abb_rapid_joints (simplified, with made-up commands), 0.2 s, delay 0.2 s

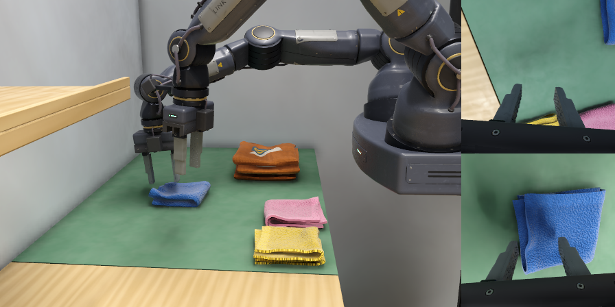R joints -5 90 36 31 124 -79 -59, 637 -18 837, -9 0 -100, -100 0 9, 53. L joints 8 42 11 93 -36 46 4, 527 211 937, 8 -3 -100, -35 -94 0, 43. Torso joints 584. Base. Camera 336 1107 1192, 11 -96 -25, -99 -11 -2
T_ROB_R: MoveAbsJ [-5.2,90.2,35.7,30.9,123.5,-79.1,-59.4], v10, fine, tool0;
T_ROB_R: g_MoveTo 53.4;
T_ROB_L: MoveAbsJ [8.2,42.4,10.6,93.2,-36.5,45.7,4.0], v10, fine, tool0;
T_ROB_L: g_MoveTo 43.0;
Set_torso [583.9];
Set_base [0.0,0.0,0.0];

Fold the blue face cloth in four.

T_ROB_R: MoveAbsJ [-4.0,85.1,35.2,39.3,121.7,-74.3,-54.9], v200, fine, tool0;
T_ROB_R: g_MoveTo 56.4;
